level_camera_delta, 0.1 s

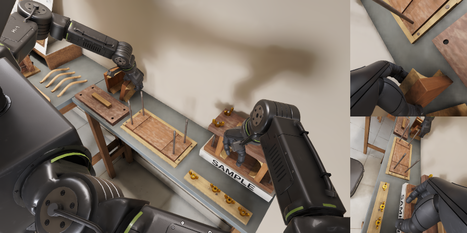R 172 519 333, 10 96 -25, -37 27 89, 21, tips 13 16 104, 13 63 105, 5 37 63, -8 34 56, -17 33 50. L -180 677 816, -38 76 52, -80 -56 23, 43, tips 13 -11 104, 20 -68 106, 5 -67 105, -8 -33 56, -18 -33 50. Base. Camera 761, 2 74 68, 100 -3 0

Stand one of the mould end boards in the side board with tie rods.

R500500500500500500501t500500500i500500500m501500500r500500500l499500500 L498499501500500500492t500496500i500505500m500505500r500500501l500500500 B500500500
